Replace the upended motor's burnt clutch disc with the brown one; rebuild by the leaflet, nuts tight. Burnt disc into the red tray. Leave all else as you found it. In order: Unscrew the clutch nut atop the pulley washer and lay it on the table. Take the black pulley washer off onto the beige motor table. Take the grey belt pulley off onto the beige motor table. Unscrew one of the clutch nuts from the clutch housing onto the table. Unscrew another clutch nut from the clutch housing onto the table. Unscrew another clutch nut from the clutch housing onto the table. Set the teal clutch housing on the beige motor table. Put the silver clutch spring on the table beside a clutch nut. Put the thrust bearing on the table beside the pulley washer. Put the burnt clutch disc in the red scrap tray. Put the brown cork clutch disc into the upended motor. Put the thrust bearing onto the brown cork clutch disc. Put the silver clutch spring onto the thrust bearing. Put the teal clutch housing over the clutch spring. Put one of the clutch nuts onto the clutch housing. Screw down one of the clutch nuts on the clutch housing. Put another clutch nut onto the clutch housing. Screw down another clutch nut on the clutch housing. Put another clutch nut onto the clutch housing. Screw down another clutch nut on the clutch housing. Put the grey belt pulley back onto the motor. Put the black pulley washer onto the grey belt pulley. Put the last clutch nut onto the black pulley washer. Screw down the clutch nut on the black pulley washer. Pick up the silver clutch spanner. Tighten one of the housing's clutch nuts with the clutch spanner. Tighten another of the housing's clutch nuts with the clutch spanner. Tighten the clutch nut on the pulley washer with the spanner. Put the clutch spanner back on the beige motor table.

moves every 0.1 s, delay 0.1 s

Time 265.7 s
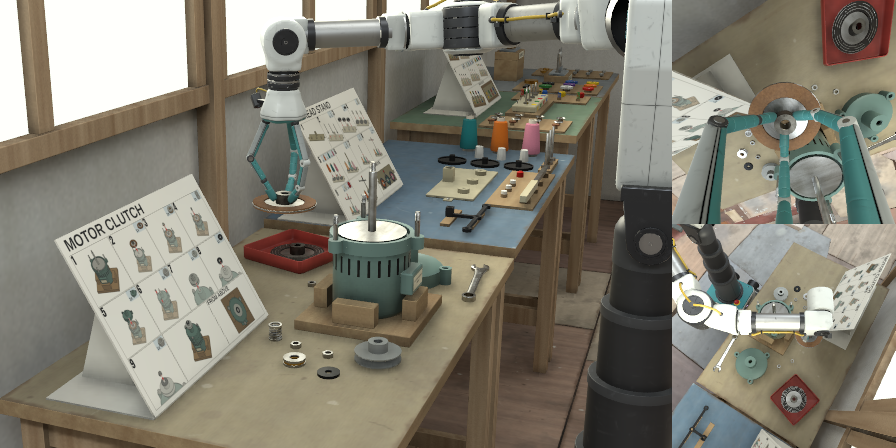C517 R476621683499600500597501523028t500481698i519511699m482511699e563546707

R538445483500489499500e521477518
R539447482499490499500e520477516
R543451480499490499500i478488492
R548458479500490499500
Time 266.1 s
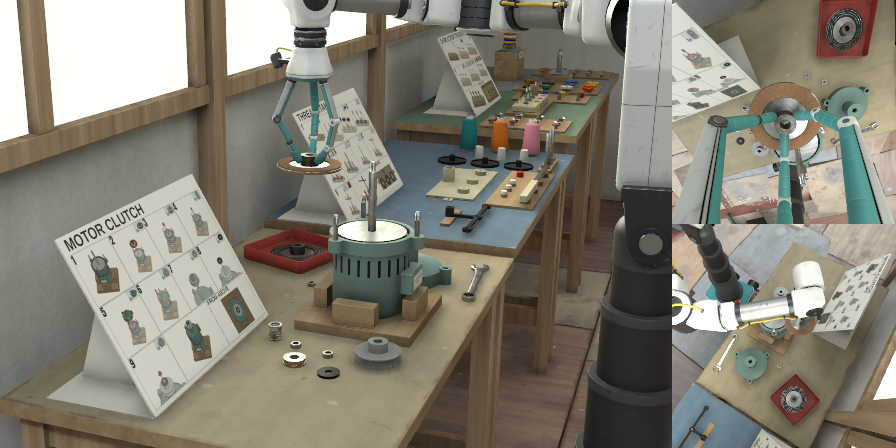C517 R489601678499600500593501536028t500481698i519511699m482511699e571537713

R553469477500489499500
R554480476500490499500
R547494479500492499500
R537505483500494499500
